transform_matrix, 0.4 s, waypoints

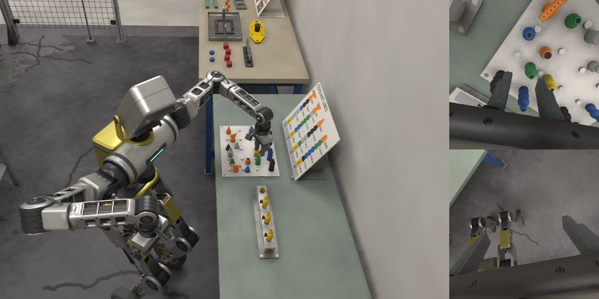R 335 -315 1094, 0 0 -100, 0 -100 0, 110. L 325 462 874, 0 0 -100, -85 52 0, 36. Base. Camera 829 -810 2193, -34 63 -70, 86 50 3
right matrix: 1.000 0.000 0.000 0.335 0.000 -1.000 0.001 -0.315 0.000 -0.001 -1.000 1.094; gripper: 0.110
left matrix: -0.524 -0.852 0.002 0.325 -0.852 0.524 -0.003 0.462 0.002 -0.003 -1.000 0.874; gripper: 0.036
base: 0.000 0.000 0.000

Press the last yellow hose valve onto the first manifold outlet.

right matrix: 1.000 0.000 0.000 0.334 0.000 -1.000 0.000 -0.315 0.000 0.000 -1.000 1.094
left matrix: -0.485 -0.874 0.003 0.286 -0.874 0.485 0.002 0.524 -0.003 -0.002 -1.000 0.845
